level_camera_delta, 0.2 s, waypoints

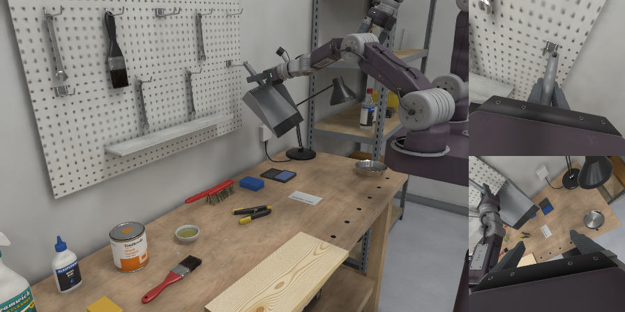R 499 113 1424, -41 91 11, 80 29 52, 110. L 67 223 1510, -79 25 56, 57 -7 82, 22. Camera 710, -1 35 94, 100 3 0

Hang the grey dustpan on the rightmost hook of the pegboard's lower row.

R500500500 L498503501502501502478
